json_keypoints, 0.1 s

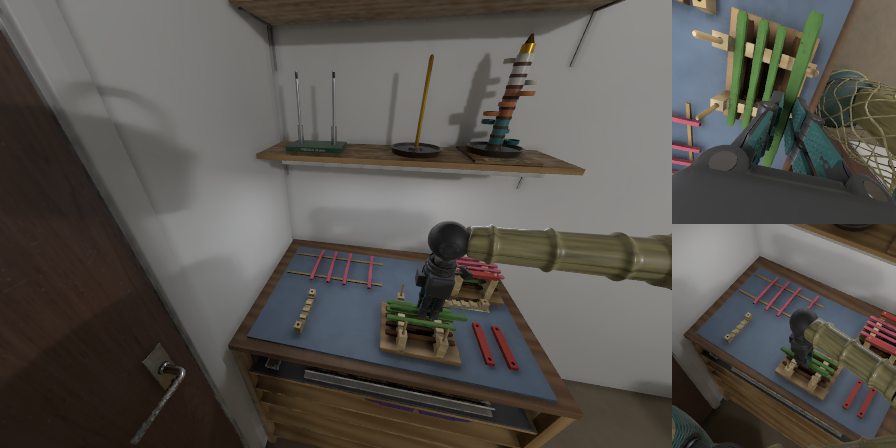R 522 -306 178, 0 -1 -100, -95 31 0, 13. Base. Camera 140 -11 693, 86 -9 -51, -11 -99 0
{"arm": {"points": [521.6, -305.5, 297.6, 537.6, -311.2, 177.7, 505.8, -301.0, 177.6]}, "base": [0.0, 0.0, 0.000]}

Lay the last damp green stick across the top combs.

{"arm": {"points": [521.8, -305.4, 294.0, 537.4, -311.0, 174.1, 506.5, -301.1, 174.0]}, "base": [0.1, 0.0, 0.000]}
